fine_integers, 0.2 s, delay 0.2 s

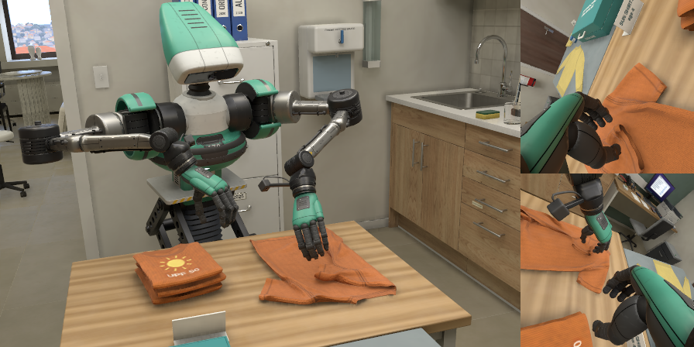R 472 -171 182, 0 0 -100, 72 70 0, 46, tips 15 16 124, 21 77 125, 4 78 125, -13 78 122, -28 80 109. L 568 39 78, 18 21 -96, -74 67 1, 37, tips 15 -21 125, 21 -72 125, 4 -73 125, -13 -73 121, -28 -75 109. Base. Camera 1564 -676 641, -83 48 -28, 51 86 -4
47235,-17091,18178,-12250,-28920,-47,4618,1496,1639,12413,2118,7719,12503,421,7795,12536,-1253,7799,12157,-2779,8005,10890,56808,3877,7819,-11646,26341,1768,3654,1504,-2092,12452,2126,-7221,12502,392,-7271,12510,-1266,-7308,12129,-2777,-7464,10894,0,0,0

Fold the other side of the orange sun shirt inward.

47237,-17104,18170,-12252,-28922,-43,4633,1507,1615,12414,2114,7725,12501,424,7801,12532,-1250,7812,12158,-2773,8023,10888,53693,5577,11384,-10852,28263,887,3660,1494,-2104,12452,2122,-7215,12504,396,-7304,12556,-1263,-7314,12126,-2771,-7470,10891,0,0,0
